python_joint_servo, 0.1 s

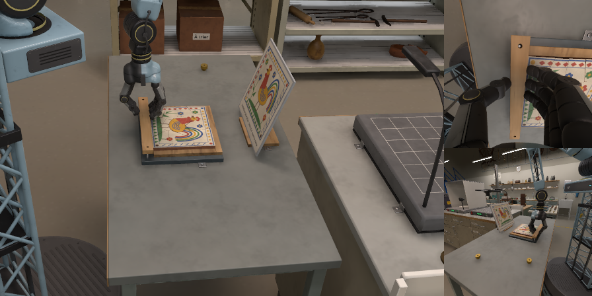R joints 3 54 5 139 17 -16 15, 433 7 66, 3 -2 -100, 85 -53 4, 27, tips 0 -26 175, 30 24 177, 0 24 178, -30 24 178. Torso joints 704. Base. Camera -437 -1253 1013, 57 58 -58, 75 -66 7
arm.servo_j([0.055, 0.951, 0.084, 2.431, 0.303, -0.283, 0.258])
arm.gripper.move(0.027)
arm.move_thumb(0.000, -0.026, 0.175)
arm.move_index(0.030, 0.024, 0.177)
arm.move_middle(0.000, 0.024, 0.178)
arm.move_ring(-0.030, 0.024, 0.178)
torso.move(0.704)
base.move(0.000, 0.000, 0.000)

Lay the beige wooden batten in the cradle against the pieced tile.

arm.servo_j([0.056, 0.962, 0.084, 2.428, 0.302, -0.290, 0.259])
arm.gripper.move(0.011)
arm.move_thumb(0.000, -0.011, 0.170)
arm.move_index(0.030, 0.016, 0.175)
arm.move_middle(0.000, 0.016, 0.175)
arm.move_ring(-0.030, 0.015, 0.175)
